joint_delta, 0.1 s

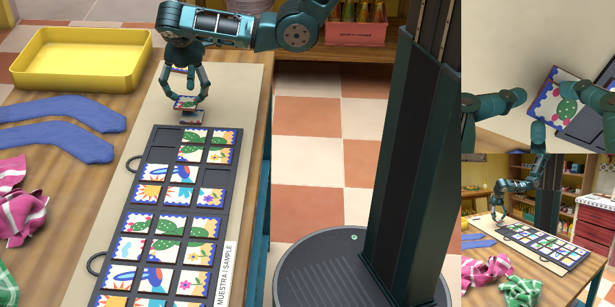R joints 26 20 78 -41 -97 -94, 416 -248 69, 0 -1 -100, 47 88 -1, 45, tips 0 -23 150, 30 18 153, -30 17 153. Torso joints 811. Base. Camera 680 946 879, -22 -74 -64, -95 32 -3

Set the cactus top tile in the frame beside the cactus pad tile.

R444531448506491547485t500500500i487493496m513492495 B500500500
